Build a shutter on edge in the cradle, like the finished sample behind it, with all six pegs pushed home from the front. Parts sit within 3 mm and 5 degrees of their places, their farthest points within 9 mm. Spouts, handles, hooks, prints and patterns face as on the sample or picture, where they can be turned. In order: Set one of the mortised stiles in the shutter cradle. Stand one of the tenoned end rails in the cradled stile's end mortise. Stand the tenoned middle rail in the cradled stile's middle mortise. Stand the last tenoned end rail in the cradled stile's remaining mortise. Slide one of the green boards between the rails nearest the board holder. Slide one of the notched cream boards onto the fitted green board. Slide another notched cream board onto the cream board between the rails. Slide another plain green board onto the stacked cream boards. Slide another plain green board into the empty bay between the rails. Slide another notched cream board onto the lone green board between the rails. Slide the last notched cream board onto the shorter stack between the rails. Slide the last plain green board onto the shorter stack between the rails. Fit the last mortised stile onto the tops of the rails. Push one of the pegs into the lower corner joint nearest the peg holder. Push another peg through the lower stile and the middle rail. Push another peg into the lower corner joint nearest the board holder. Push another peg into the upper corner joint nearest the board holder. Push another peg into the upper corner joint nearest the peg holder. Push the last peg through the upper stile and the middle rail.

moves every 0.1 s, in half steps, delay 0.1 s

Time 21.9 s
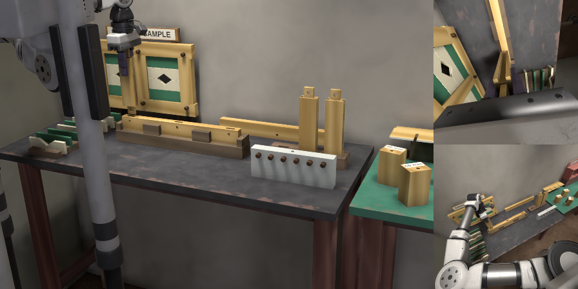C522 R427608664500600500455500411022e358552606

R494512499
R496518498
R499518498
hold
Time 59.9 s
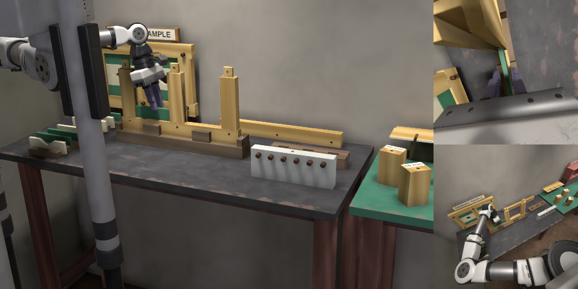C522 R449632652521597490455500411024e361574610

R491392508
R486390511
R475394516
R466400522
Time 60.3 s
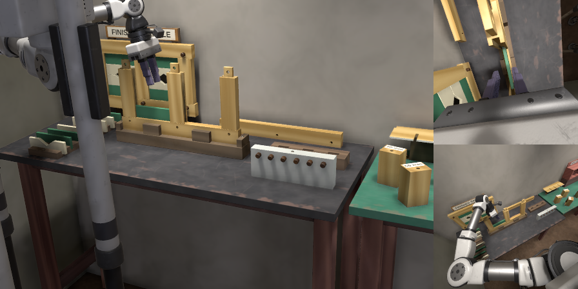C522 R448610653521597490455501411027e360563610

R450412530
R436428537
R421458544
R413488547
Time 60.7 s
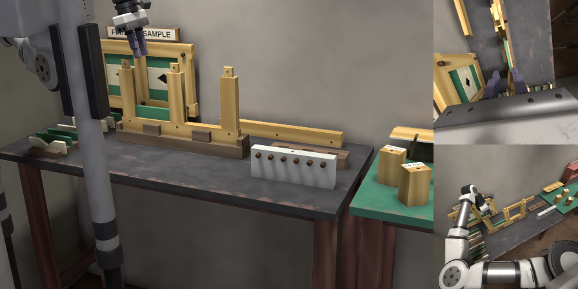C522 R438592659521597490455500411027e359554607

R412520548
R412544545
R420562542
R425572539
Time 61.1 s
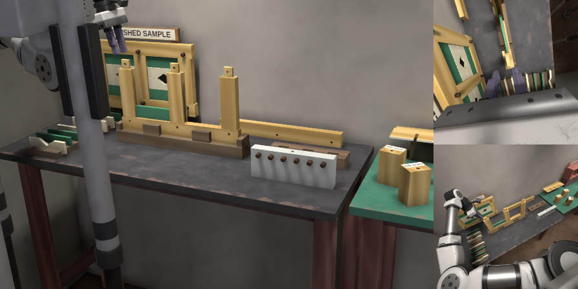C522 R420594669522597489455500411027e355557604

R432582535
R437586531
R442590528
R445594526
